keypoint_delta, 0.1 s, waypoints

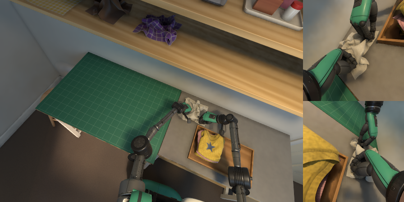R 493 992 386, -2 100 0, -85 -2 52, 0, tips 16 50 122, 21 58 125, 4 46 124, -12 47 122, -28 49 109. L 360 991 450, 2 100 1, -85 3 -53, 0, tips 15 -52 122, 22 -59 125, 4 -55 125, -12 -52 121, -27 -55 109. Base. Camera 1007, 10 87 48, 99 -12 0

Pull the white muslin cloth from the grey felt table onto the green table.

R499494496506500505498500511t501503498i500491498m501501500r500503500l500503500 L499492500498500498506500502t503481490i499513495m500506497r500499501l500500500 B500500500
